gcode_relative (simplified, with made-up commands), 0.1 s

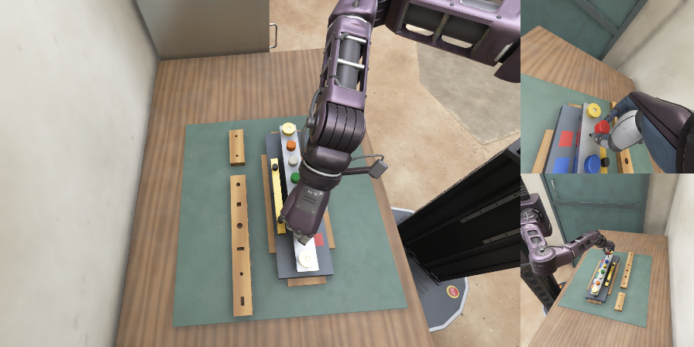R 441 -241 111, 0 2 -100, 87 49 1, 9, tips 13 25 104, 12 56 105, 6 37 55, -9 35 49, -18 34 44. Base. Camera 574 -167 599, -24 -40 -89, -82 56 -3

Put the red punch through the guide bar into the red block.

G91 G1 X-0.4 Y0.1 Z-2.5 A0.0 B0.0 C0.0 S0.0
